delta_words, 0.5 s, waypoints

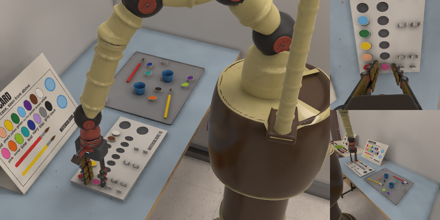R -221 1248 1104, 0 100 0, 91 0 -41, 42. Base. Camera 1284, 0 65 76, 100 -1 0

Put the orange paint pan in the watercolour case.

R right 15 up 40 away 32 ccw 1 B500500500
